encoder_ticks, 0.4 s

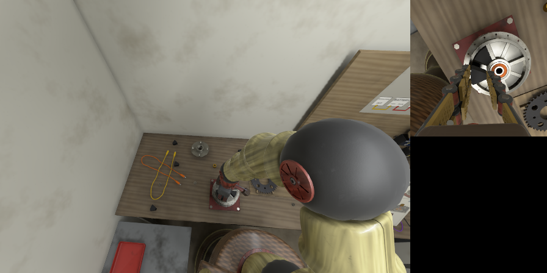R joints -39 0 37 125 0 18 -45, 291 209 139, 0 -1 -100, 99 -11 0, 27. Torso joints 293. Base. Camera 42 220 973, 53 20 -82, 35 -94 0
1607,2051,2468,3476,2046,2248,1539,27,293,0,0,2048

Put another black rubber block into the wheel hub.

1609,2073,2486,3464,2046,2220,1533,1,293,0,0,2048
